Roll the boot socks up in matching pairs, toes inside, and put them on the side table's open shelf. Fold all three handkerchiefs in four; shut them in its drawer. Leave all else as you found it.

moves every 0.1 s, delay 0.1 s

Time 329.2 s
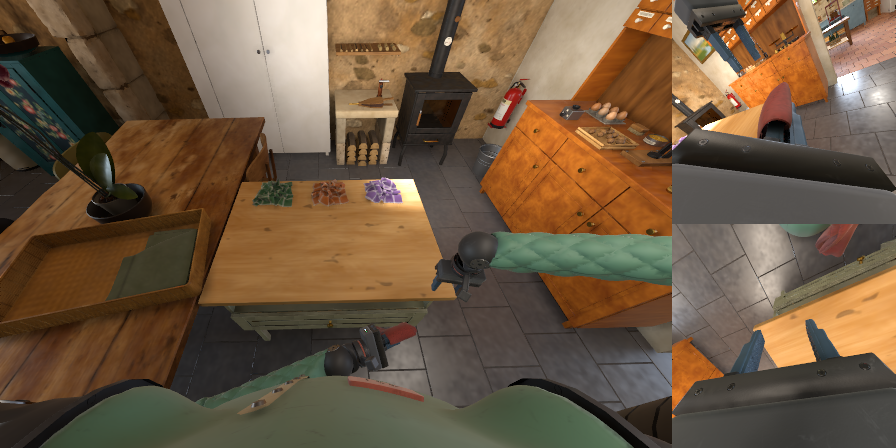C550 R584669322500600500401500517059e688563274 L553686295594500535526568432004e385676230 E500550

hold
hold
hold
hold
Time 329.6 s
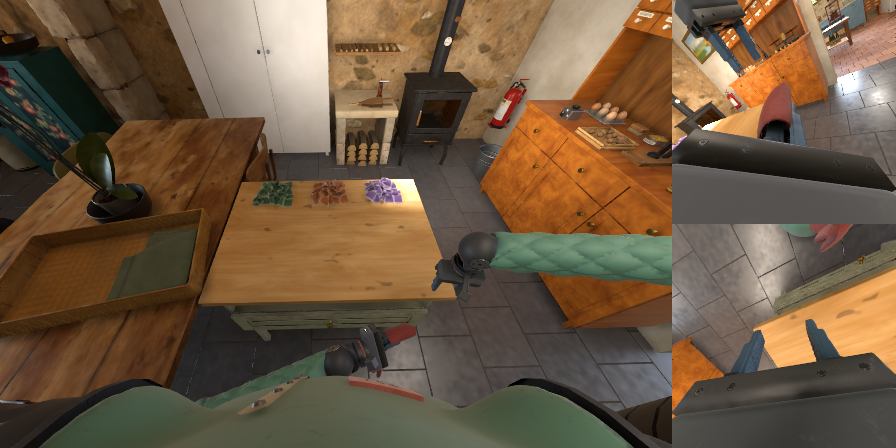C550 R584669322500600500401500517059e688563274 L553686295594500535526568432004e385676230 E500550

hold
hold
R499499499500501499500
R499499499499502500500
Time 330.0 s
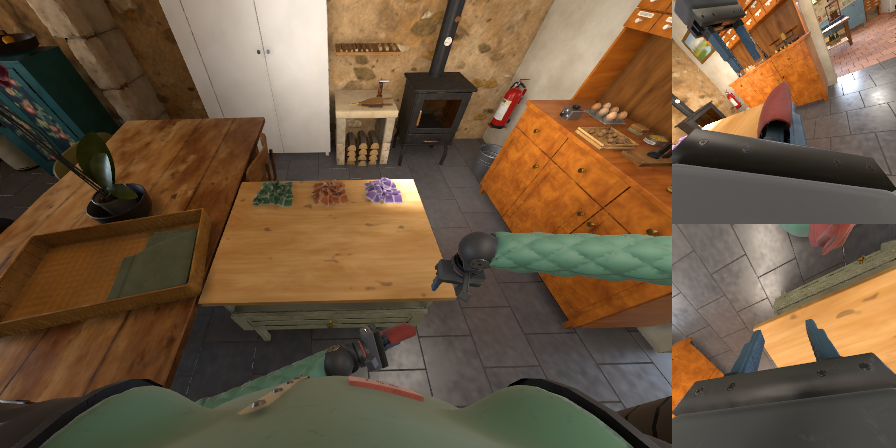C550 R584669322500600500401500517059e688563274 L553686295594500535526568432004e385676230 E500550

R498500499499503500500
R498501498499504500500
R498502497498505500500
R499502497497506500500
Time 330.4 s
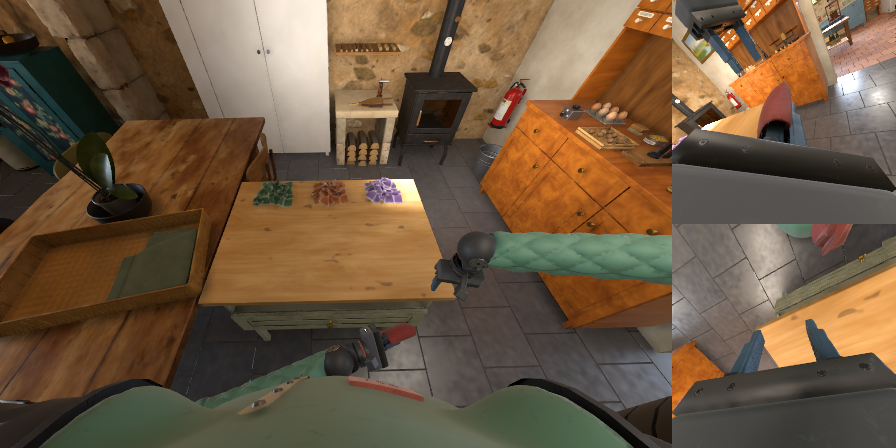C550 R584670322500600498402500522059e688564275 L553686295594500535526568432004e385676230 E500550

R498503497497507501500e499506500
R498503497497509501500
R498504496496510500500e499509500
R497504496496511500500e499508501
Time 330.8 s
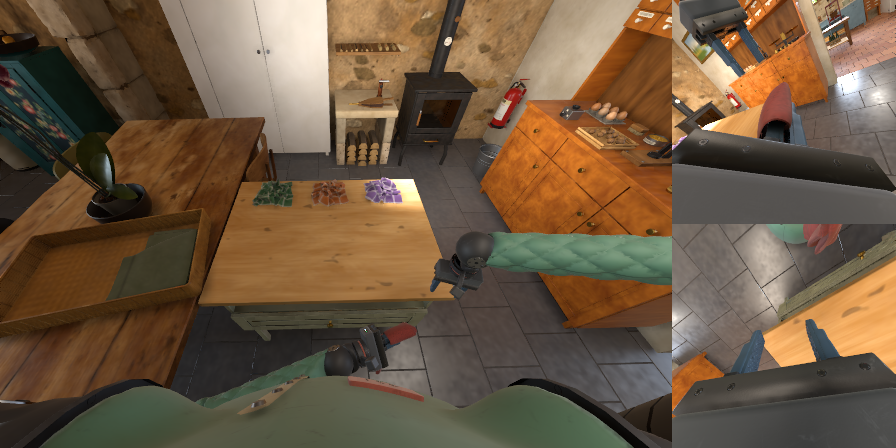C550 R584672321498600493406501534059e688566275 L553686295594500535526568432004e385676230 E500550

R497505496495511500500e498509502
R497505496495512500500e498508502
R497506495494513500500e499508501
R497506494494515500500e498510500
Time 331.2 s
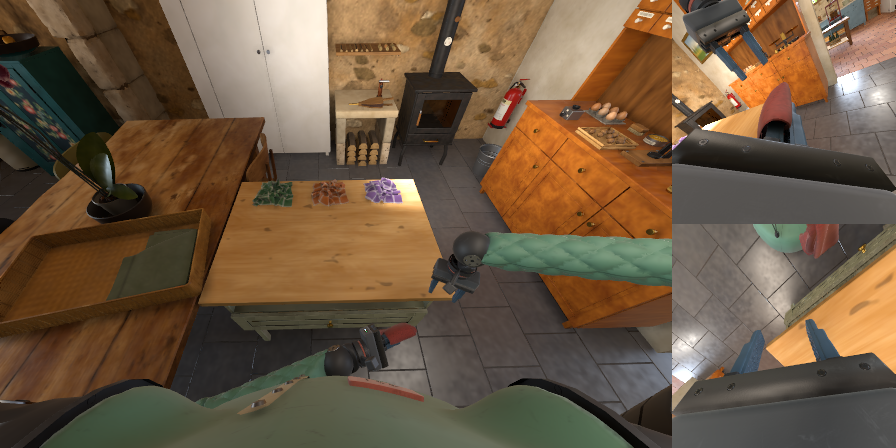C550 R583675319496599486413504549059e687570275 L553686295594500535526568432004e385676230 E500550

R497506495493516500500e499509500
R496506494493516500500e498512499
R495506494492517499500e498511501
R495506493491518499500e498513499
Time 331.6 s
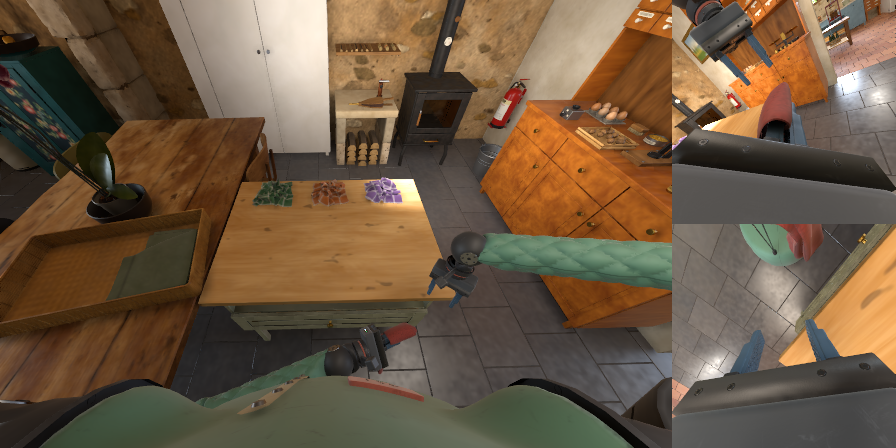C550 R582677318492597478425509565059e687573275 L553686295594500535526568432004e385676230 E500550

R495506493491518499500e498512499
R495507493491519498500e498514498
R494506493490520498500e497515498
R494506492489520498500e497515497
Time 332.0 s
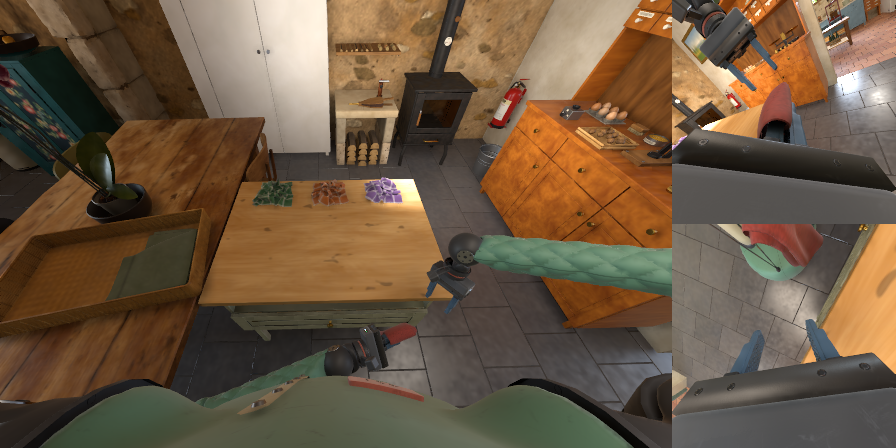C550 R580681315486593467449522583059e686580274 L553686295594500535526568432004e385676230 E500550

R494506493489520497500e497515497
R493506493488520497500e497516497
R494505493487521497500e498515495
R494504493487521496500e498515494
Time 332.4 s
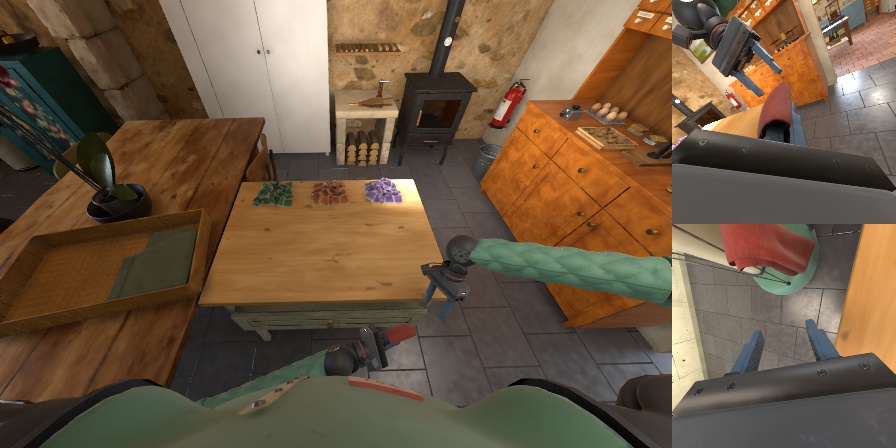C550 R577684312478587456477539589059e685586272 L553686295594500535526568432004e385676230 E500550

R494505492486521496500e498516493
R494505492485521496500e498516492
R494504493485521495500e497517491
R494503493485521495500e497516491
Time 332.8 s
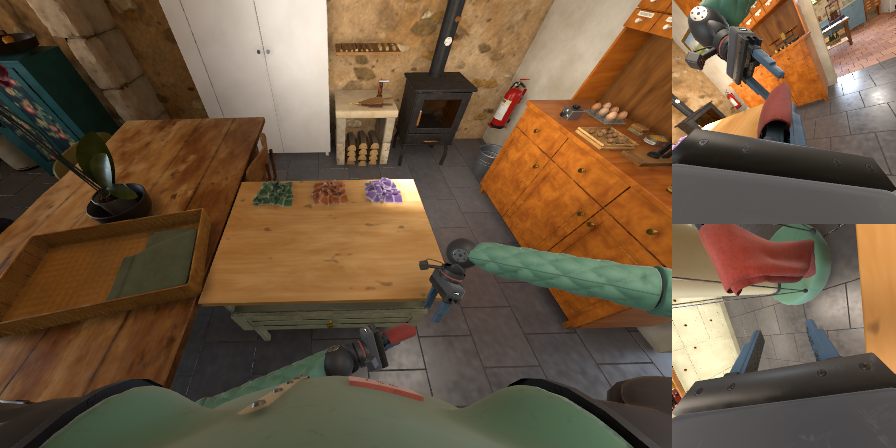C550 R575687309467578447508558581059e684593268 L553686295594500535526568432004e385676230 E500550

R495503493484521495500e497516490
R495502494483520495500e497517489
R496502495483520495500e497515489
R497502495482520495500e498514488
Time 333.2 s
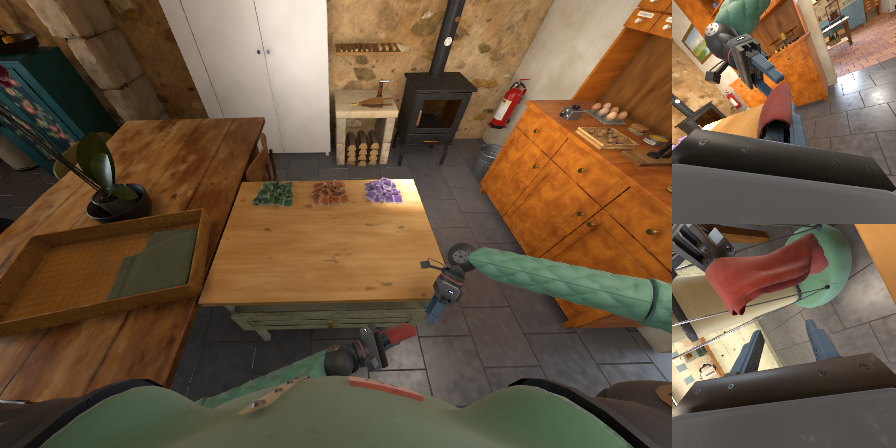C550 R573688307455567441535574558059e683599263 L553686295594500535526568432004e385676230 E500550

R498501495482519495500e497514487
R498501495482518495500e497515486
R499501495481518495500e497514486
R500501496481517495500e497514486
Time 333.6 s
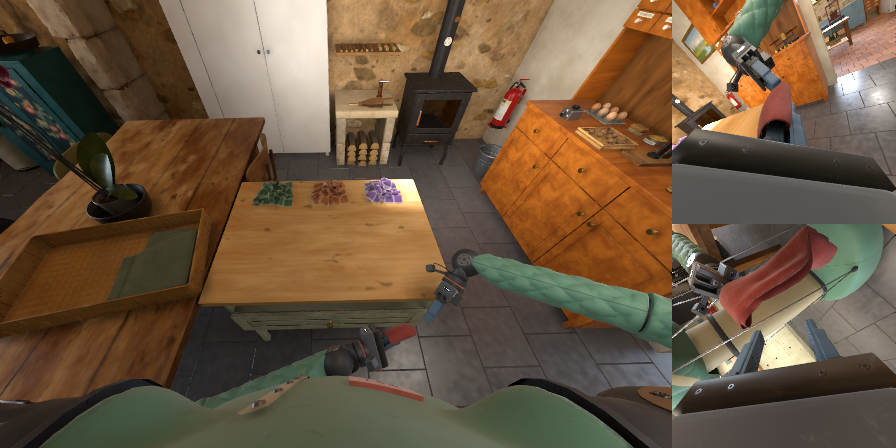C550 R573689305442554439553582523059e682605257 L553686296594500535526568432004e385676230 E500550

R501500497481516495500e497513485
R502500497480516495500e497512485
R503500497481516495500e498509485
R504500498481515496500e498510484
